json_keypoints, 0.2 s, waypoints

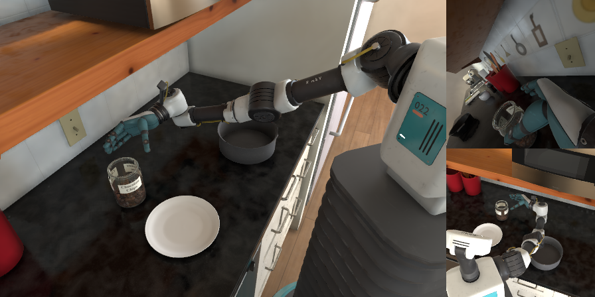R 601 -432 139, 35 89 -30, 93 -36 4, 96, tips 15 -12 123, 21 106 124, 4 106 125, -13 107 122, -28 104 102. Camera 544 307 705, -23 -73 -64, -95 31 0
{"arm": {"points": [558.6, -537.9, 175.3, 546.8, -410.8, 137.0, 655.0, -452.5, 141.3], "thumb": [15.0, -12.1, 123.1], "index": [21.1, 105.7, 124.2], "middle": [3.9, 106.4, 125.3], "ring": [-12.5, 106.7, 121.6], "little": [-28.2, 104.4, 102.2]}}

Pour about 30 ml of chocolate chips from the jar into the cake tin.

{"arm": {"points": [559.8, -536.7, 165.7, 543.7, -410.8, 124.9, 652.7, -450.4, 124.6], "thumb": [14.9, -12.0, 123.1], "index": [21.1, 105.6, 124.3], "ring": [-12.6, 106.7, 121.6]}}
